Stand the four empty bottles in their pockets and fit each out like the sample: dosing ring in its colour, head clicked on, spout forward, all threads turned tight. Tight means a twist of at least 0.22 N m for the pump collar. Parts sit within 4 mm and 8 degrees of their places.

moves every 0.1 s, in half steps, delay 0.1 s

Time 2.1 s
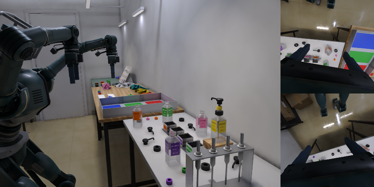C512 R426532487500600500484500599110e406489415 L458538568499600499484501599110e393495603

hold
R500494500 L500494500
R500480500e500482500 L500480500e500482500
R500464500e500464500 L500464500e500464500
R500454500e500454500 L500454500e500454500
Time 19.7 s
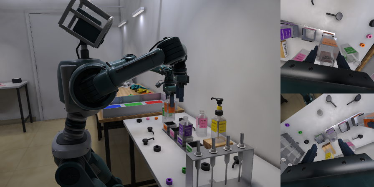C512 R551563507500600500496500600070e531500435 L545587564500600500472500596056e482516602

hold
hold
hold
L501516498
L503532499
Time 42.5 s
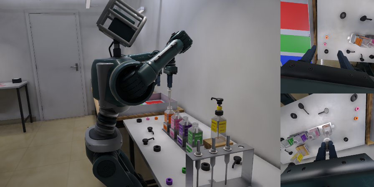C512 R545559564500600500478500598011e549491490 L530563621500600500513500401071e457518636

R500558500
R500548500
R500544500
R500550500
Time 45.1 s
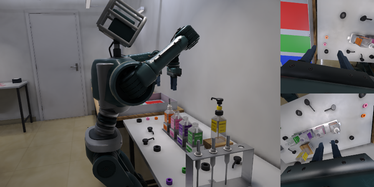C512 R550557549500600501478499598026e554487478 L530563621500600500513500401071e457518636

R534472383498502499500
R535480381
R537484380e501496382
R537488380e493502383
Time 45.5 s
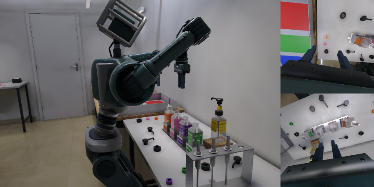C512 R558551524501600501479499598026e557482453 L530563621500600500513500401071e457518636

R536492377e488512380
R536496377497502501500e485522383
R538498378e478528386
R538502378e473536393
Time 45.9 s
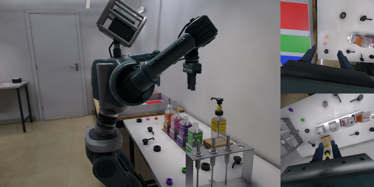C512 R565549499500600500480500598026e555485427 L530563621500600500513500401071e457518636

R537504380e467542396
R538508378500502500500e461548403
R536510377e458554410
R536512377497502501500e456558418
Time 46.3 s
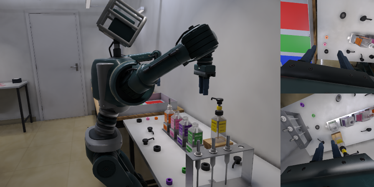C512 R573550474500600501480499598026e548493405 L530563621500600500513500401071e457518636

R536516377e455560429
R537520380e457562438
R537524380e457560447
R535530384498502499500
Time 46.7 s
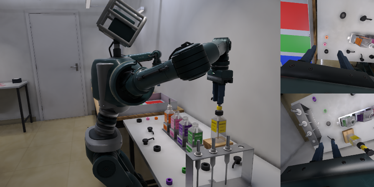C512 R581553448500600501481499598026e538506389 L530563621500600500513500401071e457518636

R530538394
R524542416497502501500
R518540446
R508528475
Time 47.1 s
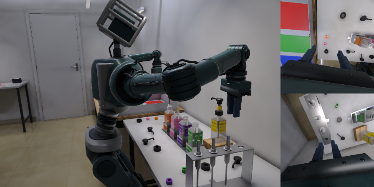C512 R587560429500600501482499598026e530518381 L530563621500600500513500401071e457518636

R503514490
hold
hold
B499500500
B491500500
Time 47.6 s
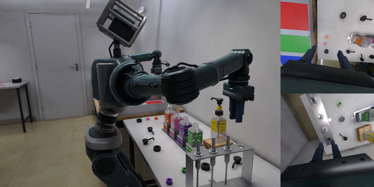C512 R587563427500600500482500598026e529520380 L530563621500600500513500401071e457518636

B477500500
B462500500
B450500500
B443500501
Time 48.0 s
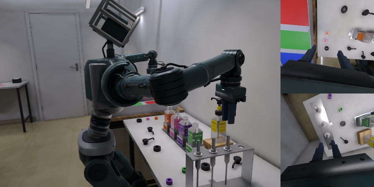C512 R577563424500600500482500598026e521520378 L519563618500600500513500401071e449518633

B443500501
B449500501
L502500501 B460500500
B474500500
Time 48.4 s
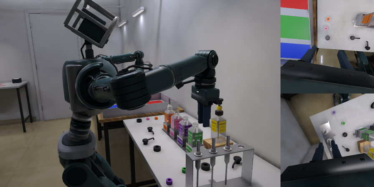C512 R554562417500600500482500598026e499520371 L496563611500600500513500401071e426518627

hold
hold
hold
hold
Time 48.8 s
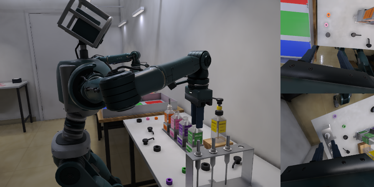C512 R551563416500600500482500598026e492520369 L493563610500600500513500401071e420518625

hold
R500500500
hold
hold
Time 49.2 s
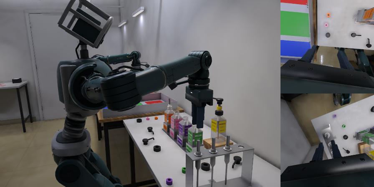C512 R551563416500600500482500598026e493520369 L493563610500600500513500401071e420518625

R500502500500500500506 L500502500
R502516501 L500516500
R503530499 L502536501
R503536499 L502566501
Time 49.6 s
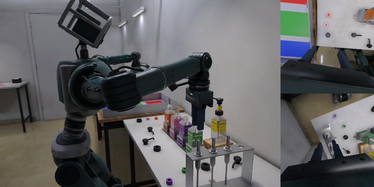C512 R551565416500600500482500598032e493520369 L493565610500600500513500401071e420518625

R503532499 L502590501500500500487e500532504
R503522499 L502608501500494500500
L504612502501488498500
R500502500 L504614502501486498500
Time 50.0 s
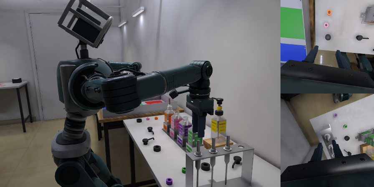C512 R551571416500600500482500598032e493522369 L493585610500600500516500401058e420523626

L502612501500484500500e521522504
L502608501500484500500e528524503
L504600500501486498500
L503576499501492498500
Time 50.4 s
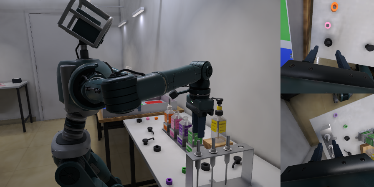C512 R551571416500600500482500598032e493522369 L494608610499600500527500404058e425527626

L500550500501496498500
L500526500e504512502
L500510500
L500502500
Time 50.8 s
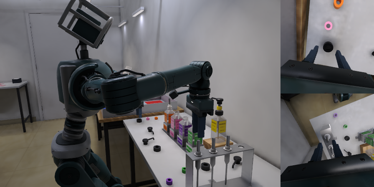C512 R551571416500600500482500598032e493522369 L494618610500600500530500405058e428530626

hold
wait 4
L502500501
hold
L502500501
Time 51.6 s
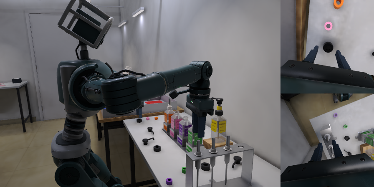C512 R551571416500600500482500598032e493522369 L494618611500600501530500405058e428530626

hold
hold
R502516501 L501506498500494500500
R503534499 L499514497500486500500
R503550499 L498526495500480500500
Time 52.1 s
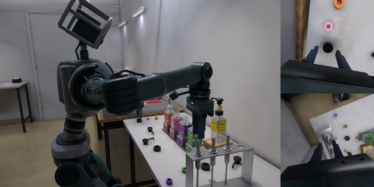C512 R552573416500600500482500598032e493523369 L494619610500600500533500406058e429530626

R502554501 L500536496498476499500
R500548500 L499536497498482499500
R500534500 L500530500500490500500
R500518500 L500516500
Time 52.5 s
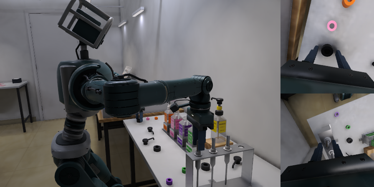C512 R552583416500600500482500598032e493524369 L494626610500600500546500411058e431532626

L500506500
hold
R500500500500500500468 L500500500500500500460
R500500500 L500500500500500500460
L500500500500500500460
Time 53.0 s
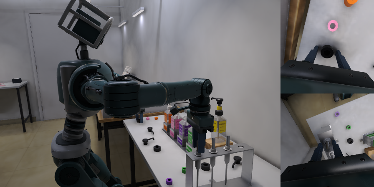C512 R552585416500600500482500598031e493525369 L494627610500600500547500412057e433533626

L500500500500500500460
L500500500500500500461
hold
hold
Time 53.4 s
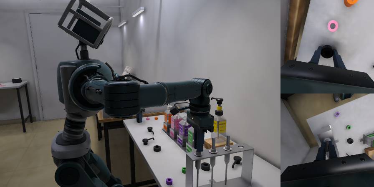C512 R552585416500600500482500598011e493525369 L494627610500600500547500412037e433533626

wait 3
R500476500 L504478496500496500500
R500450500 L512452488500490500500
R500418500 L531428473500470500500
R500394500 L546414458498448499500
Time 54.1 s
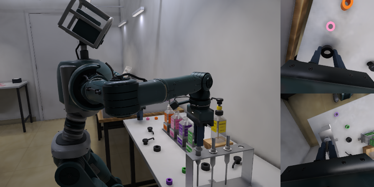C512 R552578416500600500482500598011e493524369 L496621608500600500552500414037e432532626

R500378500 L558408446498436499500
R499374502 L562408442500432500500e558468491
R500374509 L566410439500432500500e567462486
R503380521 L569412438498432499500e573458478
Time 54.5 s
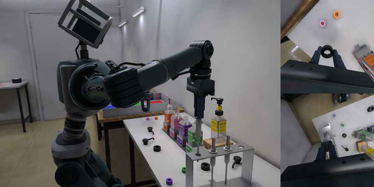C512 R552551416500600500482500598011e494519371 L508601597500600500585500447037e440527625

R505398554 L570414436498432499500e573462474
R507422589 L570416436500432500500e577462467
R510448614e554440562 L572418435500432500500e578458460
R510472623e555452570 L573420434498432499500
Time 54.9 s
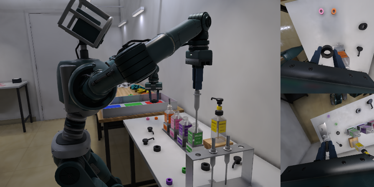C512 R553531430500600499482501598011e502505379 L523583583500600500600500494037e456518619

R511488626e550456574 L575426430499432497500
R512496629e547458581 L575434430499434497500
R512504629e546464588 L566460439500450500500
R512510629e542472590 L553488452500468500500
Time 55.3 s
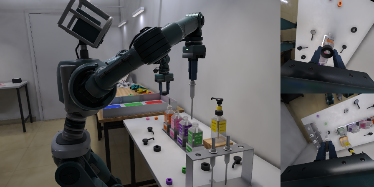C512 R555529457500600499482501598011e513495395 L539568569500600500591500541037e472510608

R511516631e541480596 L531518473498484499500
R511520631e537486601 L512536490
R511524631e532494605 L502542501
R513528627e526500609 L500536500
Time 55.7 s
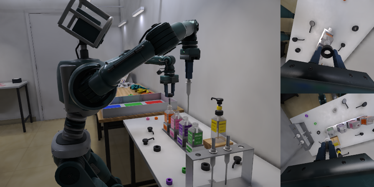C512 R557532485500600499482501598011e521490416 L545572564500600500586500550037e480510601

R514534621e522508609 L500522500
R512536611e516516602 L500510500
R507536584e511518577
R506532555e505516547
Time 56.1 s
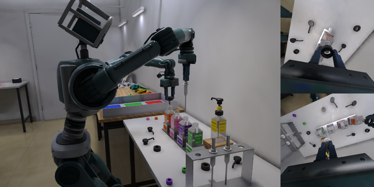C512 R559539509500600499482501598011e526491439 L545576564500600500587500550037e480512602

R506520523
R504508509
hold
R500500500
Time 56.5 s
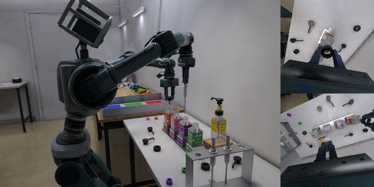C512 R559542514500600500482500598011e527494446 L545576564500600500587500550037e480512602

hold
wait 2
R504518497 L499522502
R506536496 L497542501
R505554498 L499544502
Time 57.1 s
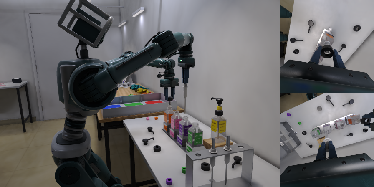C512 R559544514500600500482500598011e527494446 L544578564500600500587500550037e480513602

R503564499 L500534500
R500574500 L500522500
R500578500 L500516500
R500570500e510524498 L501508498
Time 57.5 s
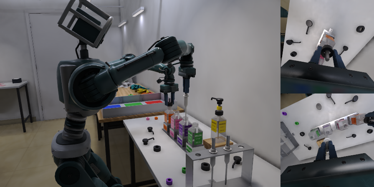C512 R560557514500600500482500598011e530500445 L544585564500600500587500550037e481516602

R500558500e506518501 L501504498
R500546500
R500544500 L501504498
R502552501 L501506498
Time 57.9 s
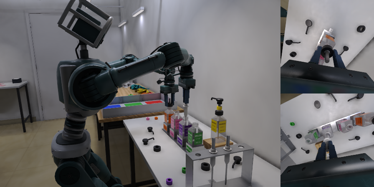C512 R560570514500600500482500598011e532504444 L544586564500600499587500550037e481517602

R502558501 L500508500
R500552500
R500534500 L499508502502500501500
R500516500 L500508500
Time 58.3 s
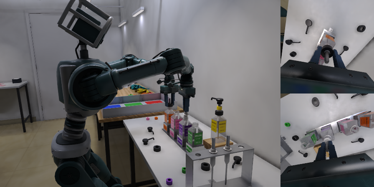C512 R560581514500600500482500598011e534510445 L544586564500600499587500550037e481517602

hold
hold
R502502501
hold
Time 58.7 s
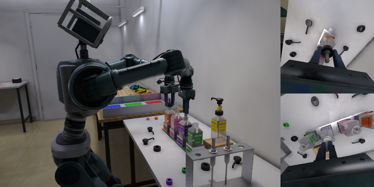C512 R560583514500600500482500598011e534511445 L544586564500600500587500550037e482517602

hold
R502502501500500500515
hold
hold
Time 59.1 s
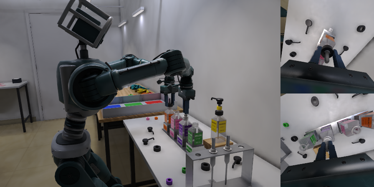C512 R560583514500600500482500598012e534511445 L544586564500600500587500550037e482517602

hold
R500496500
R500478500 L499504502
R498460499 L499498502
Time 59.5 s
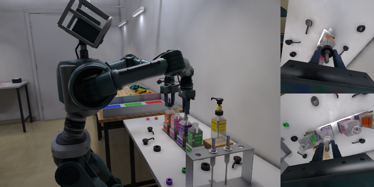C512 R560583514500600500482500598026e534511445 L545586564500600500587500550037e482517602

R481460493 L500498500
R458476486500498500500
R437520478e495482469
R426564474500498500531e501500471
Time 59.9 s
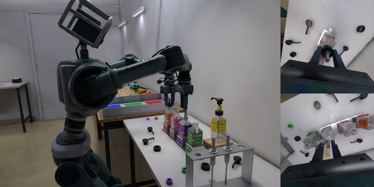C512 R556576512500600500481500598026e533507442 L544586564500600500587500550037e482517602

R419588473500496500500 L501502498
R419590473 L501506498
R422592472500498500500 L500508500
R424594473500496500500 L500506500
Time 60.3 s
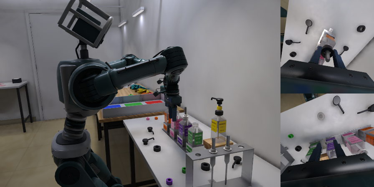C512 R539592507500600500479500598045e534509437 L545587564500600500587500550037e482517602

R429594476
R435588479e507532517
R452568485500498500500 L500500500
R472546493
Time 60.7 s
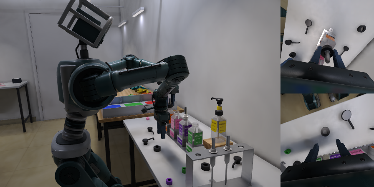C512 R524612501500600500477500597057e535516438 L545587564500600500587500550037e482517602

R487526496
R495512497
hold
hold
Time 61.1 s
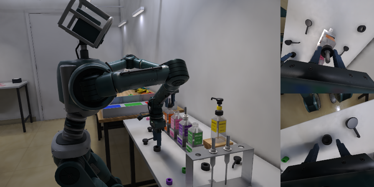C512 R520618500500600500476500597057e536519440 L545587564500600500587500550037e482517602

hold
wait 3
R501520498
R499540497
R499546497
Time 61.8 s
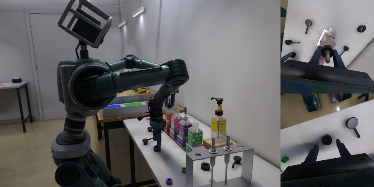C512 R520619500500600500476500597057e536520440 L544587564500600500587500550037e482517602

R501540498e503534504
R500522500e502528496
Re500512500
R500500500
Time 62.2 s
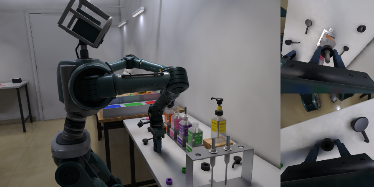C512 R520627500500600500476500597057e536527441 L545587564500600500587500550037e482517602

R500500500500498500460
R501500498500498500460
R501500498500500500460
R500500500500500500460
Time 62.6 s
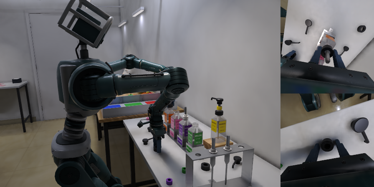C512 R520627499500600500475500597048e536527441 L545587564500600500587500550037e482517602

R500500500500500500461
hold
R500500500
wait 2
R502476501500498500500 L500502500
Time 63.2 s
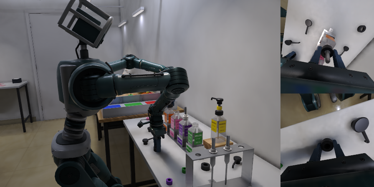C512 R520627499500600500476500597037e536527441 L545587564500600500587500550037e482517602

R504448502500494500500 L500504500500504500500
R513418506500486500500 L500504500500528500500
R524398510499476502500 L500502500500556500500
R538388512499470502500 L502500501501586498500
